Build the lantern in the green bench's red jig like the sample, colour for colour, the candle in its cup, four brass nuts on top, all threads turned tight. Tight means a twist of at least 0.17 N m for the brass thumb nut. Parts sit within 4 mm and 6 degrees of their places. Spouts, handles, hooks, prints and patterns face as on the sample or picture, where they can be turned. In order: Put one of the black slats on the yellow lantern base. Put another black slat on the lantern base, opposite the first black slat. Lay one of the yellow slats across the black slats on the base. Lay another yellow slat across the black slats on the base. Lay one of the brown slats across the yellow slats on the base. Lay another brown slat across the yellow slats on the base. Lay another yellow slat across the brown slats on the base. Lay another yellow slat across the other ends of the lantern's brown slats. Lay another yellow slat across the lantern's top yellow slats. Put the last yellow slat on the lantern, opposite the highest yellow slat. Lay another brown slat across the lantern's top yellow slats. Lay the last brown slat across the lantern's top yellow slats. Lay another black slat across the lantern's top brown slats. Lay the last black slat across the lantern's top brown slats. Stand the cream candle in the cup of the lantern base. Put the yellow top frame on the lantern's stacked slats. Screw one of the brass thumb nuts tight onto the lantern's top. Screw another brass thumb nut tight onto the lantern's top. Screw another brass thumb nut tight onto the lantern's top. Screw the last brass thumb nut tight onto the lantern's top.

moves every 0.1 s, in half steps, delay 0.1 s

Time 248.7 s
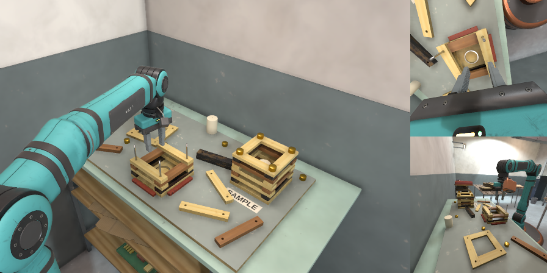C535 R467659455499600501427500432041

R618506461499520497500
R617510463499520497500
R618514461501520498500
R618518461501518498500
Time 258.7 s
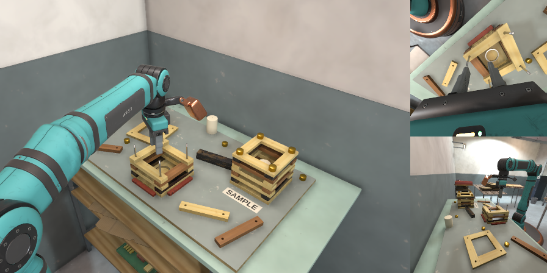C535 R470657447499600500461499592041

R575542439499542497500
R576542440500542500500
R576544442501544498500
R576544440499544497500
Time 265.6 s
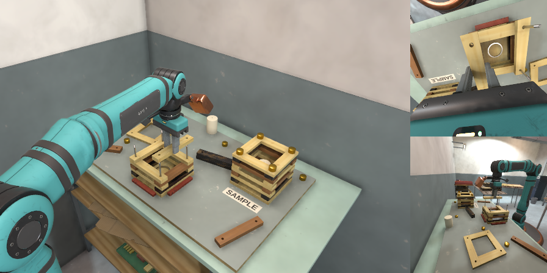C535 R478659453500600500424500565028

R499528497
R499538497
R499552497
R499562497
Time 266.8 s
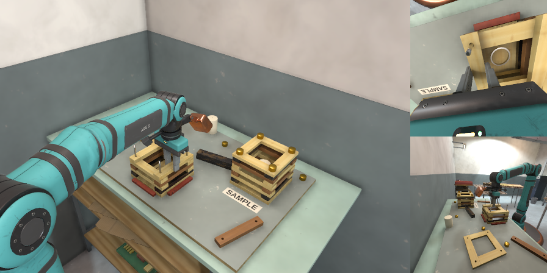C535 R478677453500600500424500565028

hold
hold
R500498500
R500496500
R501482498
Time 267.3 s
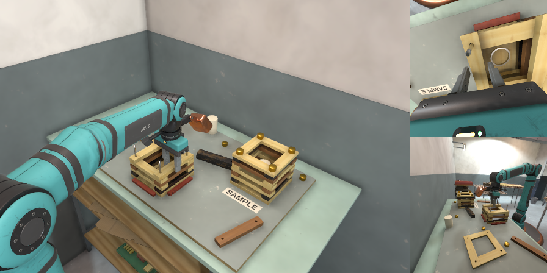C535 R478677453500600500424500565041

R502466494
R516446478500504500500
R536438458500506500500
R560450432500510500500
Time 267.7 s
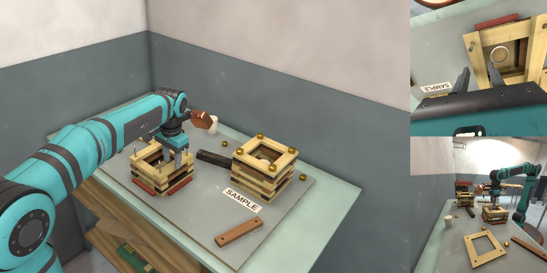C535 R479672452500600500424500565041

R574472416500512500500
R581496408500514500500
R584508407501514498500
R585516405501514498500
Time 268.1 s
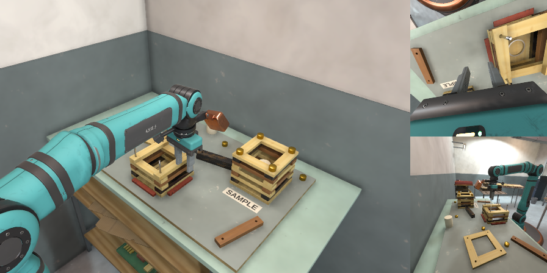C535 R491666438499600500429499571041

R583520404499514497500
R582524406498514499500
R582526406498514499500
R583528409498514499500
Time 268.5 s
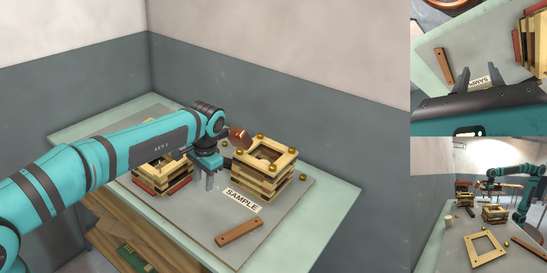C535 R506670422500600501436499577041

R581532410499514497500
R573536420499512497500
R561540430499510497500
R543540450498508499500
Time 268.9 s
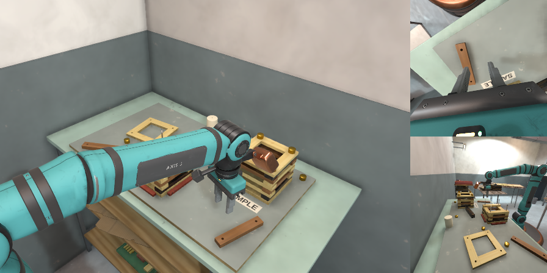C535 R521675406500600501443499582041

R527536467
R512526483
R503518492
hold
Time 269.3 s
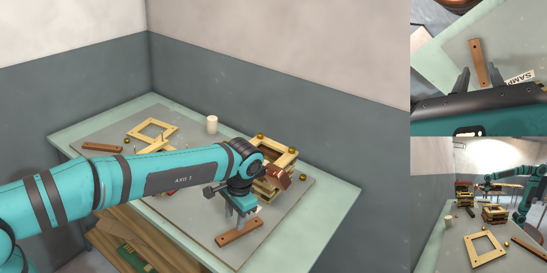C535 R527682399499600500446499584041

hold
hold
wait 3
R497498501
hold
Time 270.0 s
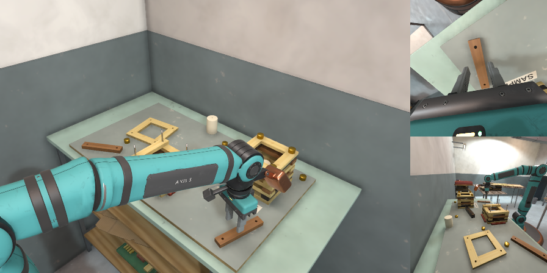C535 R527683398500600500446500584041

hold
hold
R500516500
R500534500
R500550500
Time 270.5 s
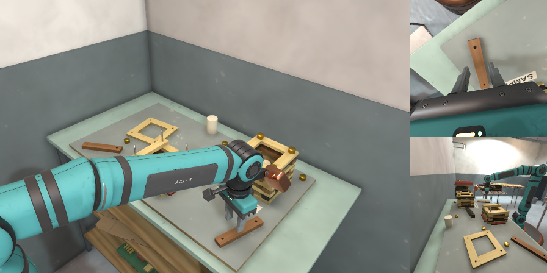C535 R527684399500600500446500584041

R498554499
R498546499
R498534499
R498516499
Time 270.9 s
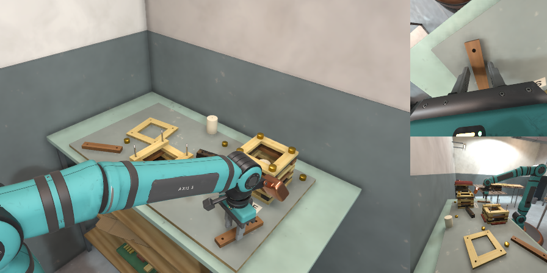C535 R527694399500600500446500584041

hold
hold
R498498499501500498494
hold
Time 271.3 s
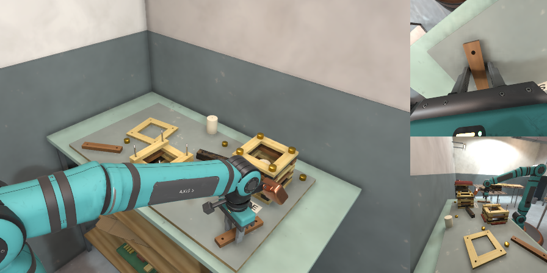C535 R527696399500600500446500584041

hold
R499498497500500500494
hold
R498498499500500500494
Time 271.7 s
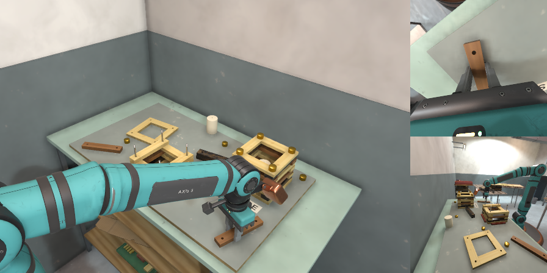C535 R527696399501600500446500584029

hold
R498498499500500500494
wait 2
R498480499
R498458499
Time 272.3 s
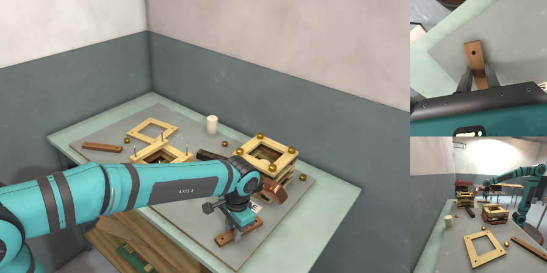C535 R527696399500600500446500584028

R498422499
R495396502500498500500
R485380512500488500500
R472380520500478500500
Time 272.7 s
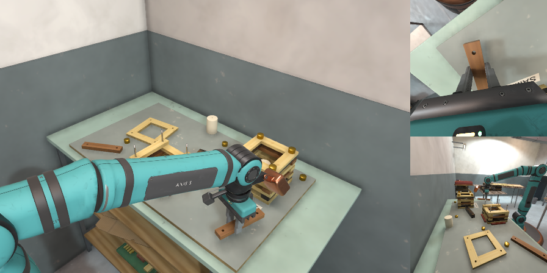C535 R526682399500600500445500584028

R458400530500466500500
R449426537500460500500
R445454542499456502500
R443470541501454503500
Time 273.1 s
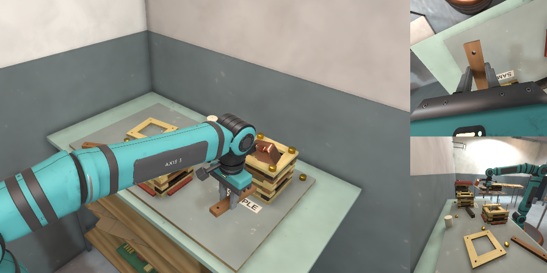C535 R519665405501600500428501570028

R443482541501454503500
R443488541502454501500
R443490541502456501500
R443490541502456501500
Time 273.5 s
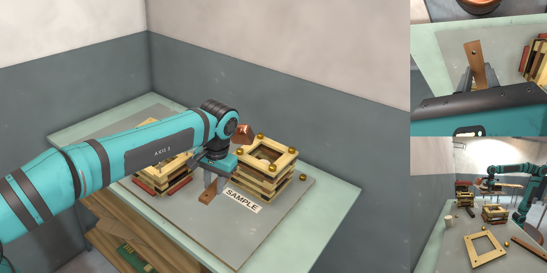C535 R510662412500600500413500549028

R443490541502456501500
R443490541500454500500
R443490541500454500500
R443490541499456502500
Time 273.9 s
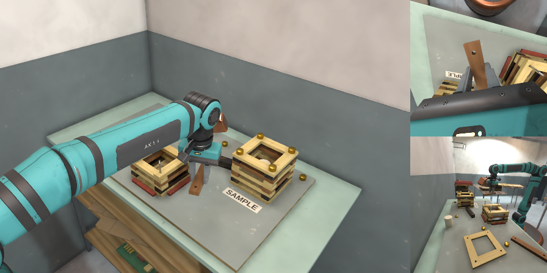C535 R500660420501600500403501522028

R444490539501456503500
R444490539501456503500
R444490539502454501500
R443490541500454500500
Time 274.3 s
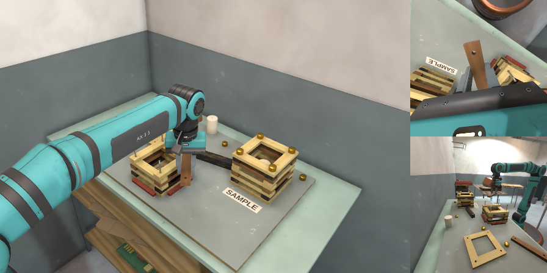C535 R490659427500600500400500494028

R445490542500454500500
R445490542499456502500
R443488541501456503500
R444488539502456501500
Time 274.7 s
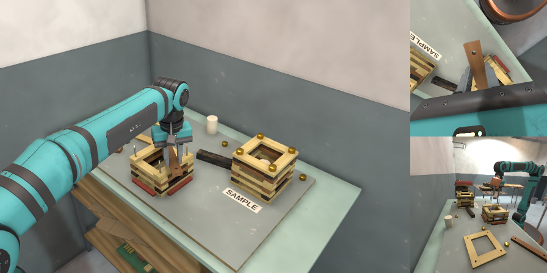C535 R480657435500600499406500465028

R444490539502456501500
R445492540500456500500
R449494537499460502500
R454496533499464502500
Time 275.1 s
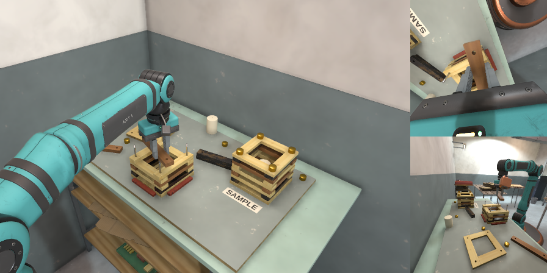C535 R469656443501600500420500440028

R464500523501472503500
R475504517502480501500
R485508507502488501500
R493508502
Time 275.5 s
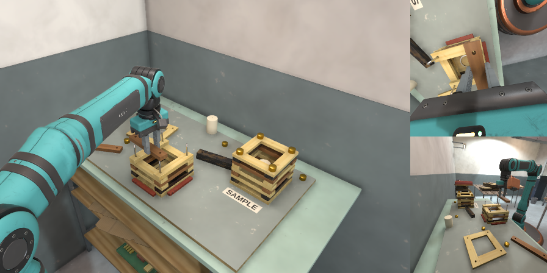C535 R462656449500600500434500425028

hold
R501500498
hold
hold
R499498497
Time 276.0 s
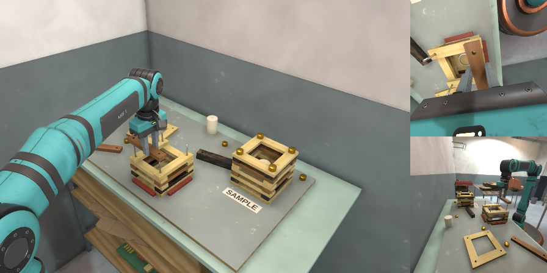C535 R462658449500600500435500424028

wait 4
R501498496
hold
hold
hold
R499504497
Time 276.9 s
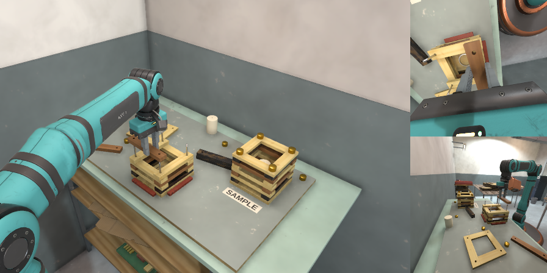C535 R462658449500600500435500424028

R499512497
R498518499
R500522500
R501536498
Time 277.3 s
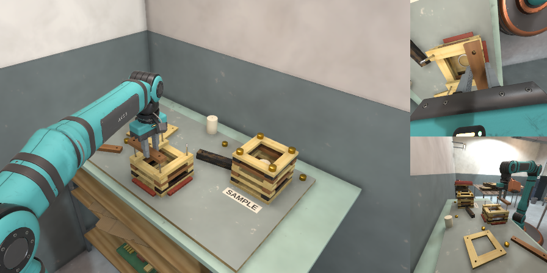C535 R462660449500600500435500424028

R501550498
R499554497
R499548497
R499532497
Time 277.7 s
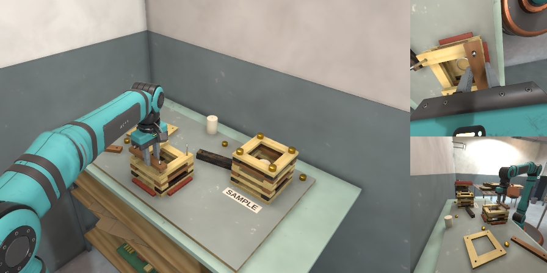C535 R462669449500600500435500424028

R499520497
hold
hold
hold
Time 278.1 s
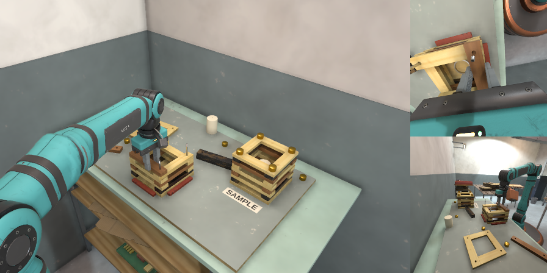C535 R462673449500600500435500424028

R501498498500500500513
hold
hold
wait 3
R499490497
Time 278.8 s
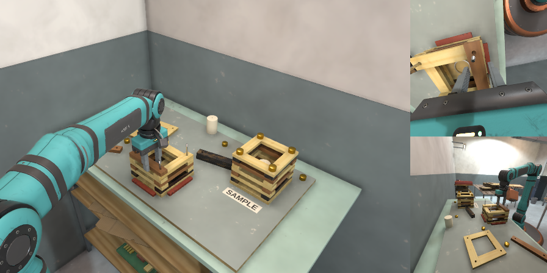C535 R462673449500600500435500424041

R499476497
R490458505500498500500
R474440520500492500500
R453442543500486500500
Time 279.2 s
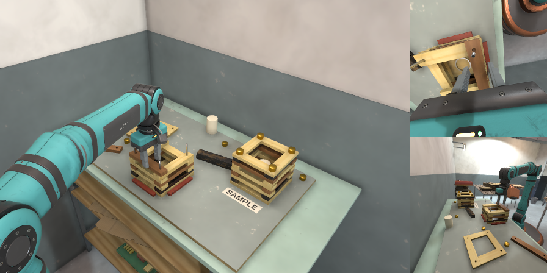C535 R461668450500600500436500424041

R431458563500482500500
R418484575500478500500
R411504579500476500500
R411514579500476500500
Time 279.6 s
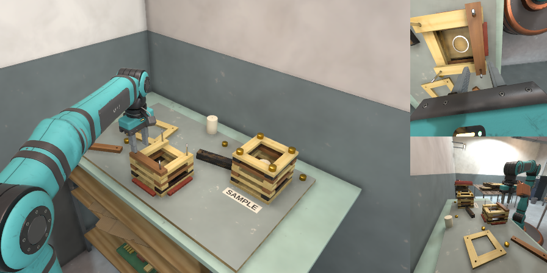C535 R449662461500600500445500416041

R411518579499476502500
R410520581499476502500
R410522581501476503500
R412524579502476501500
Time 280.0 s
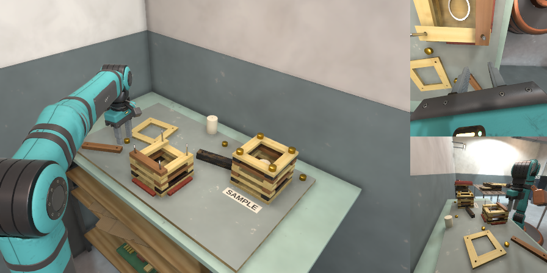C535 R432666477500600499459499409041

R413526577502476501500
R414528576502476501500
R416534574501478503500
R425538567501480503500
